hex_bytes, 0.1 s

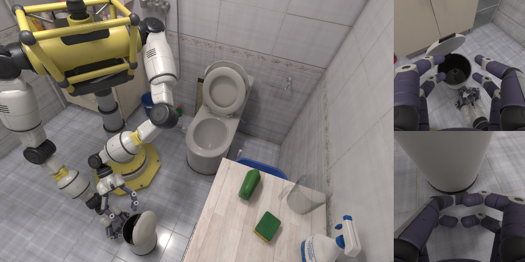R -408 1666 456, 60 70 -38, -53 0 -85, 0, tips 0 0 235, 29 18 173, -29 18 173, -29 -18 173. L -346 1255 454, 44 65 -62, -81 -1 -59, 83, tips 29 55 235, 29 -54 235, -29 -54 234, -29 54 234. Camera 1701, 5 75 66, 100 -6 0

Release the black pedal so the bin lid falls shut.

80C7F67F7800800800FFA8008008008008008008008008008008008008CD8087397C881C83294B800800800800800800800800800800800800
